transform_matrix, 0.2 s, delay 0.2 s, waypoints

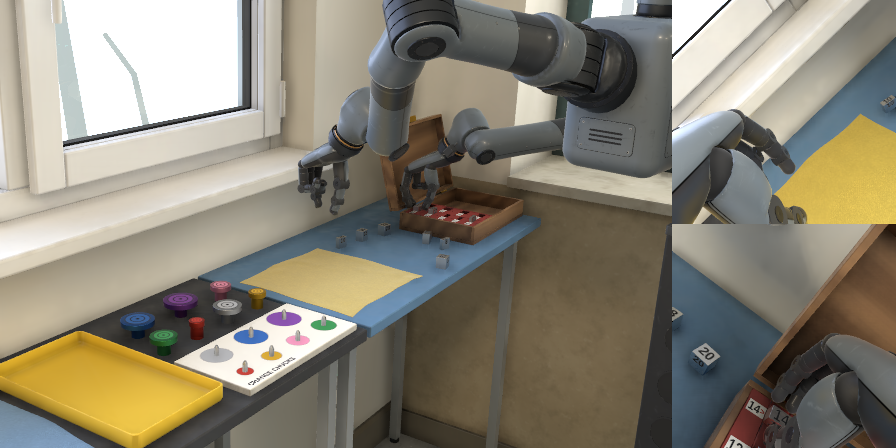R 606 -131 60, 2 4 -100, 99 15 3, 22, tips 16 27 123, 25 66 125, 6 65 125, -13 41 67. L 519 291 159, 1 0 -100, -100 0 -1, 19, tips 16 -22 124, 26 -71 125, 6 -44 75, -13 -40 67. Base. Camera -543 1459 618, 63 -71 -30, -74 -67 3
right matrix: -0.147 0.989 0.024 0.606 0.988 0.146 0.042 -0.131 0.038 0.030 -0.999 0.060; gripper: 0.022; thumb: 0.016 0.027 0.123; index: 0.025 0.066 0.125; middle: 0.006 0.065 0.125; ring: -0.013 0.041 0.067
left matrix: -0.004 -1.000 0.013 0.519 -1.000 0.004 0.004 0.291 -0.005 -0.013 -1.000 0.159; gripper: 0.019; thumb: 0.016 -0.022 0.124; index: 0.026 -0.071 0.125; middle: 0.006 -0.044 0.075; ring: -0.013 -0.040 0.067
base: 0.000 0.000 0.000

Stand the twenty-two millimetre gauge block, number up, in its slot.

right matrix: -0.148 0.989 0.023 0.571 0.988 0.147 0.043 -0.122 0.039 0.029 -0.999 0.090; gripper: 0.024; middle: 0.006 0.068 0.125
left matrix: -0.010 -1.000 0.008 0.520 -1.000 0.010 -0.001 0.292 0.001 -0.008 -1.000 0.160; gripper: 0.018; index: 0.025 -0.070 0.125; middle: 0.006 -0.044 0.074
base: 0.000 0.000 0.001
